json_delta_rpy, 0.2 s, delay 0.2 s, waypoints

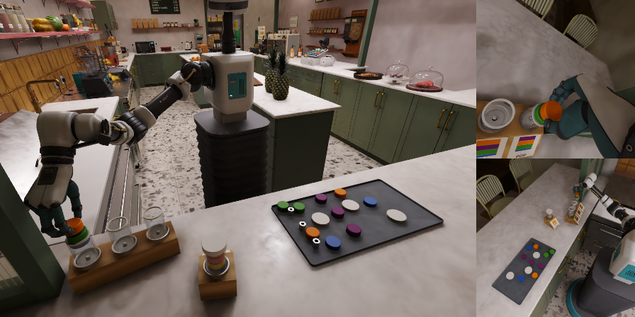R 492 -630 193, 0 0 -100, 92 -38 0, 33, tips 16 22 124, 24 70 125, 6 71 125, -10 43 57, -22 41 51. Base. Camera 1032 -446 580, -80 36 -48, 42 91 -2

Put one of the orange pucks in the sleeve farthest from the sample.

{"arm": {"position": {"x": -0.2, "y": 3.3, "z": -23.1}, "rotation": {"roll": 0.0, "pitch": 0.0, "yaw": 0.3}, "grip": 0.20, "thumb": {"thumb_x": 4.0, "thumb_y": 39.0, "thumb_z": -15.5}, "index": {"index_x": -2.8, "index_y": -21.1, "index_z": -6.5}, "middle": {"middle_x": -0.2, "middle_y": -19.1, "middle_z": -7.4}, "ring": {"ring_x": 0.2, "ring_y": -0.5, "ring_z": -0.6}, "little": {"little_x": 0.1, "little_y": 0.0, "little_z": -0.5}}, "base": {"forward": 0.0, "left": 0.0, "turn_left": -0.1}}
